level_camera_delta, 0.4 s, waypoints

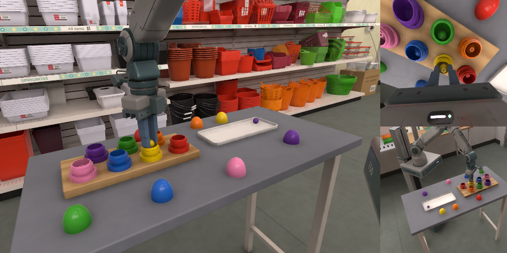R -109 235 526, 0 100 0, 46 0 89, 21. Base. Camera 304, -1 36 93, 100 4 0

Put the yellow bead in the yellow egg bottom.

R500500500500500500511 B500500499
